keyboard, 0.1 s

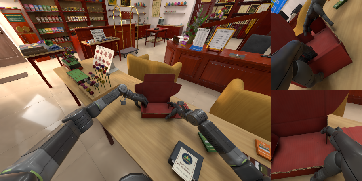R 226 554 415, -62 75 21, 39 7 92, 96, tips 0 -1 123, 26 129 108, 1 137 106, -13 131 104, -31 125 83. L 52 558 467, 28 96 -1, -96 28 1, 26, tips 14 -27 124, 21 -68 126, 4 -68 124, -13 -69 121, -27 -71 109. Base. Head 2 38. Camera 1399, 0 64 77, 100 0 0

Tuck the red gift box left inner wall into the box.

L> d2 f2 j3 x11
